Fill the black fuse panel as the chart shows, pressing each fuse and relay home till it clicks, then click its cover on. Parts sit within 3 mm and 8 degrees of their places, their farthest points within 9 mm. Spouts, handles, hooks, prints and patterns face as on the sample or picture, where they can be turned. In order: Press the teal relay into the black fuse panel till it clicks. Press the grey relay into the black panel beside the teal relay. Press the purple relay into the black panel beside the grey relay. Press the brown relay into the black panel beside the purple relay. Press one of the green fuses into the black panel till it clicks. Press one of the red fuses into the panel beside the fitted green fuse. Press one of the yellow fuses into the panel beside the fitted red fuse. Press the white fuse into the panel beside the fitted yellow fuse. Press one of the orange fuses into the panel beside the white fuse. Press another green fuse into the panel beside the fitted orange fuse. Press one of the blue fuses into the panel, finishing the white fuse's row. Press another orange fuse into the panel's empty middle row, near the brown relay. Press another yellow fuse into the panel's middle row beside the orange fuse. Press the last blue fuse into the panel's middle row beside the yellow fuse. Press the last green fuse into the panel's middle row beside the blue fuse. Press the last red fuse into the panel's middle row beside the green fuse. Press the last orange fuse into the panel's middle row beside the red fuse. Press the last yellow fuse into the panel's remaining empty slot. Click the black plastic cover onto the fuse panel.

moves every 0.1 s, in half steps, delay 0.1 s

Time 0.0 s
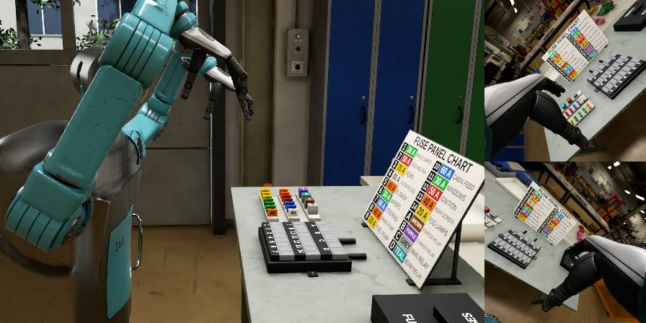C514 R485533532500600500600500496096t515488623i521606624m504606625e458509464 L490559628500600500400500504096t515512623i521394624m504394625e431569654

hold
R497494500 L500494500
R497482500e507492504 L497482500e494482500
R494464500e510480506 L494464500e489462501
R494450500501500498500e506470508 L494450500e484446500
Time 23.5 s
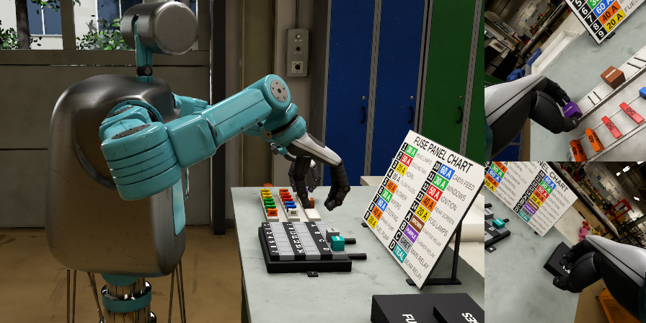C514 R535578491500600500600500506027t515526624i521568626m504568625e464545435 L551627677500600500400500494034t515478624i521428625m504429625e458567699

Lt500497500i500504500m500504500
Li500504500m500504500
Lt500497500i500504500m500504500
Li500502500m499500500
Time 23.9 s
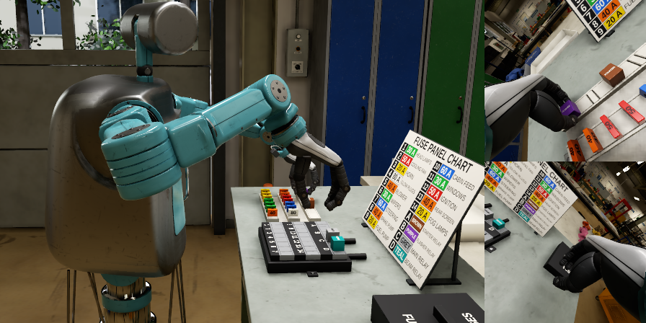C514 R535578491500600500600500506027t515526624i521568626m504568625e464545435 L551629677500600500400500494026t515474624i521433625m504433625e459568699

Lt501488497i500507498m500502499
L500494500t502480494i499512496m500505498e502490501
L498482499t502479493i499513495m501507497
L501454496t502478493i499515495m500508497
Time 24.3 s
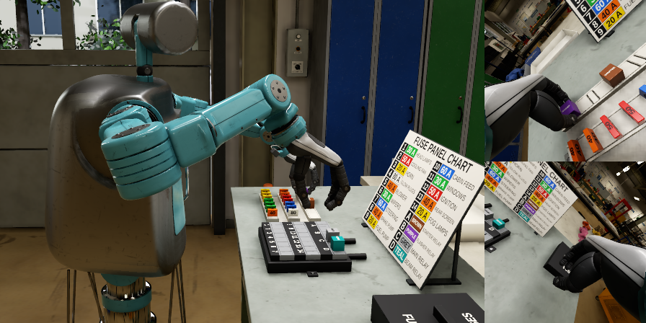C514 R535577491500600500600500506027t515526624i521568626m504568625e464545435 L551628677500600500400500494023t516472624i521434625m504434625e459567699

L500436487
L502440454
L504462419
L506482397
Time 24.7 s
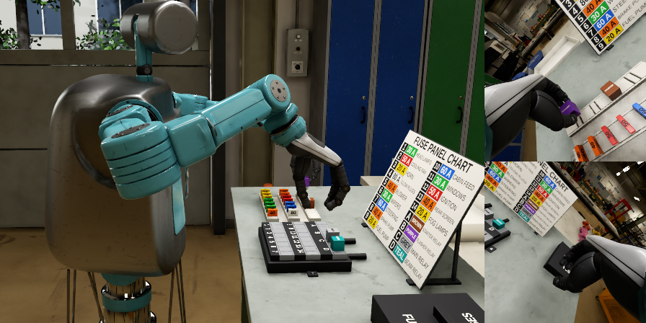C514 R535578491500600500600500506027t515526624i521568626m504568625e464544435 L551617671500600500400500494023t516472624i521435625m504434624e459564699

L506494392
L507498390
L505500389e561530463
L504500390e563528457
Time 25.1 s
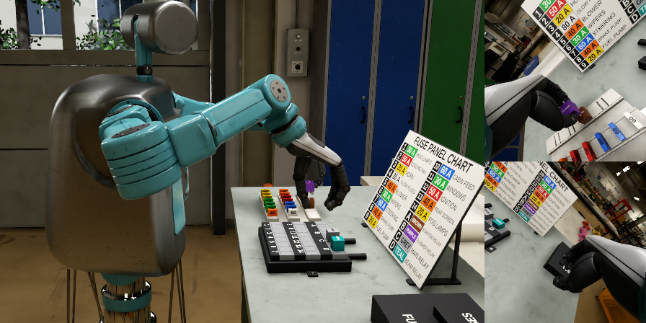C514 R535578491500600500600500506027t515526624i521568626m504568625e464544435 L553615648500600500400500494023t516472624i521435625m504434624e469570694

L506500392e564528450
L507500390e565528442
L505500389500502497500
L504500390
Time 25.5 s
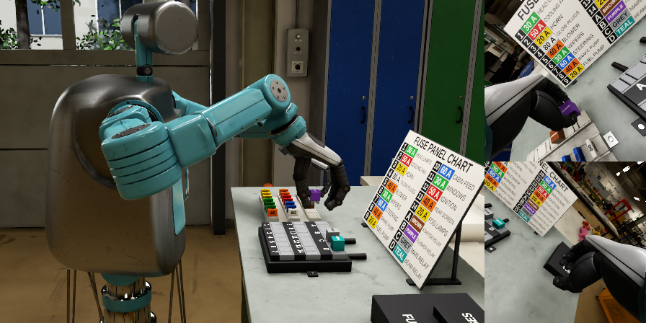C514 R535577491500600500600500506027t515526624i521568626m504568625e464545435 L554615625500600500400500494023t516472624i521435625m504434624e483576684

L504500390
L506500392
L506502392e553510414
L506506392e546506413
